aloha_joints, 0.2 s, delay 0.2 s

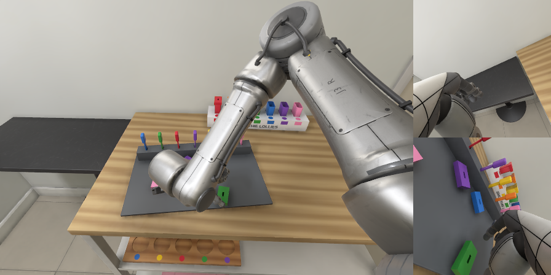R joints 104 36 -116 136 78 -99 136, 465 -183 855, -27 -49 -83, 87 -49 0, 60, tips 10 -1 134, 16 103 135, 7 47 80, -11 43 71. L joints 61 89 -31 129 82 -85 57, 561 354 1127, 0 0 -100, -100 0 0, 104, tips 9 10 133, 25 -112 135, 7 -113 135, -11 -113 131. Torso joints 640. Base. Head -18 39. Camera 136 -25 1350, 73 -24 -63, -31 -95 0
[1.062, 1.551, -0.543, 2.249, 1.423, -1.482, 0.994, 1.00, 0.009, 0.010, 0.133, 0.025, -0.112, 0.135, 0.007, -0.113, 0.135, -0.011, -0.113, 0.131, 1.810, 0.636, -2.029, 2.369, 1.367, -1.727, 2.377, 0.58, 0.010, -0.001, 0.134, 0.016, 0.103, 0.135, 0.007, 0.047, 0.080, -0.011, 0.043, 0.071, 0.640, 0.000, 0.000, 0.000, -0.319, 0.683]

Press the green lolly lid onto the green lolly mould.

[1.062, 1.551, -0.543, 2.248, 1.423, -1.482, 0.993, 1.00, 0.009, 0.010, 0.133, 0.025, -0.112, 0.135, 0.007, -0.113, 0.135, -0.011, -0.113, 0.131, 1.809, 0.639, -2.031, 2.368, 1.362, -1.726, 2.373, 0.58, 0.010, -0.002, 0.134, 0.016, 0.103, 0.135, 0.007, 0.047, 0.080, -0.011, 0.043, 0.071, 0.640, 0.000, 0.000, 0.000, -0.316, 0.684]
